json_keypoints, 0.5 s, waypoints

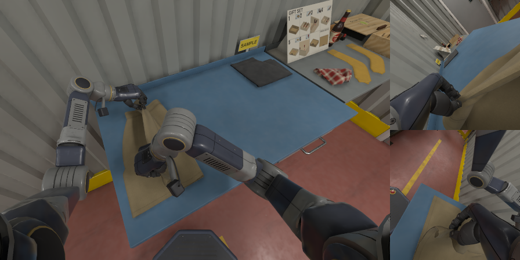R 317 112 962, 20 -15 -97, -15 97 -18, 0, tips 12 38 125, 21 51 125, 8 55 126, -13 48 122, -28 49 109. L 636 233 924, 24 -21 -95, -43 85 -30, 0, tips 16 -37 125, 22 -51 126, 5 -51 126, -12 -47 122, -28 -49 109. Base. Head 0 53. Camera 109 2 1448, 60 0 -80, 0 -100 0
{"right": {"points": [292.9, 129.6, 1078.4, 318.4, 101.8, 964.0, 315.4, 121.3, 960.4], "thumb": [12.3, 38.1, 124.9], "index": [21.1, 51.3, 125.4], "middle": [8.3, 54.7, 126.0], "ring": [-13.1, 48.2, 122.1], "little": [-28.0, 49.2, 109.5]}, "left": {"points": [606.6, 257.3, 1038.2, 631.6, 241.2, 921.5, 640.1, 224.1, 927.4], "thumb": [15.8, -36.7, 124.9], "index": [22.1, -50.6, 125.8], "middle": [4.8, -50.6, 126.2], "ring": [-12.5, -47.0, 121.5], "little": [-28.0, -49.4, 109.2]}, "base": [0.0, 0.0, 0.000], "head": [0.001, 0.918]}

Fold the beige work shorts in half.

{"right": {"points": [275.2, 171.0, 1028.2, 305.1, 130.3, 918.9, 302.0, 149.1, 912.8], "thumb": [20.9, 81.7, 99.7], "index": [19.0, 28.8, 113.6], "middle": [5.2, 40.2, 118.7], "ring": [-12.8, 47.2, 121.6]}, "left": {"points": [594.7, 282.4, 1005.5, 624.9, 255.8, 891.9, 632.9, 239.2, 899.7], "thumb": [20.9, -79.8, 100.3], "index": [17.5, -25.1, 112.6], "middle": [5.0, -37.3, 118.9], "ring": [-12.4, -47.2, 121.7], "little": [-27.7, -49.6, 109.2]}, "base": [0.1, 0.0, 0.000], "head": [0.002, 0.917]}
